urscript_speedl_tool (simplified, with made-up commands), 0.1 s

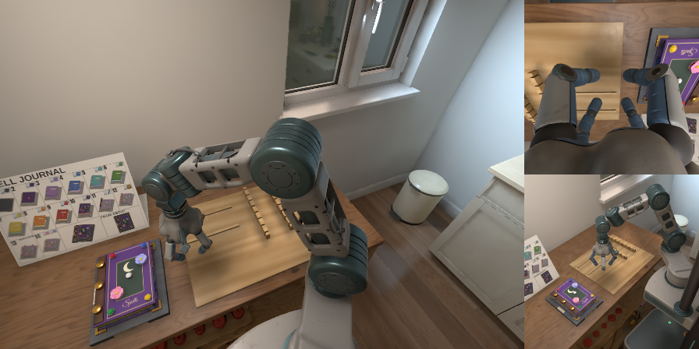R -209 620 365, -1 100 0, -92 -1 39, 60, tips 0 -39 158, 39 0 157, 0 39 158, -39 0 157. Base. Camera 796, 0 69 73, 100 0 0

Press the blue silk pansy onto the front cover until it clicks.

speedl(in_tool([-0.006, -0.009, -0.002, 0.00, 0.00, 0.00]), a=5)
rq_move(160)
set_thumb([0.000, 0.000, 0.000])
set_index([0.000, 0.000, 0.000])
set_middle([0.000, 0.000, 0.000])
set_ring([0.000, 0.000, 0.000])
set_base([0.000, 0.000, 0.00])
